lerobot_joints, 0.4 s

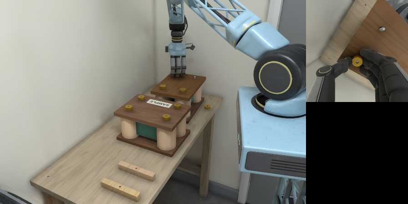R joints 35 59 -38 80 41 55 166, 481 -668 175, 0 1 -100, -34 94 1, 27, tips 0 -25 176, 30 17 177, 0 25 179, -30 19 177. Torso joints 624. Base. Camera 245 782 754, 22 -86 -47, -97 -24 -3
{"j1.pos": 35.3, "j2.pos": 59.1, "j3.pos": -38.4, "j4.pos": 80.2, "j5.pos": 40.9, "j6.pos": 55.3, "j7.pos": 166.1, "grip.pos": 18, "thumb_x.pos": 0.0, "thumb_y.pos": -25.4, "thumb_z.pos": 176.3, "index_x.pos": 30.3, "index_y.pos": 17.1, "index_z.pos": 176.7, "middle_x.pos": 0.0, "middle_y.pos": 24.7, "middle_z.pos": 178.7, "ring_x.pos": -30.3, "ring_y.pos": 19.4, "ring_z.pos": 177.2, "t1.pos": 623.7, "forward.pos": 0.0, "left.pos": 0.0, "turn_left.pos": 0.0}

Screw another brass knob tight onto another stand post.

{"j1.pos": 37.5, "j2.pos": 57.9, "j3.pos": -34.5, "j4.pos": 79.7, "j5.pos": 36.7, "j6.pos": 54.2, "j7.pos": 148.9, "grip.pos": 21, "thumb_x.pos": 0.0, "thumb_y.pos": -29.1, "thumb_z.pos": 176.3, "index_x.pos": 30.3, "index_y.pos": 22.3, "index_z.pos": 177.4, "middle_x.pos": 0.0, "middle_y.pos": 27.9, "middle_z.pos": 178.9, "ring_x.pos": -30.3, "ring_y.pos": 24.9, "ring_z.pos": 177.2, "t1.pos": 623.7, "forward.pos": 0.0, "left.pos": 0.0, "turn_left.pos": 0.0}
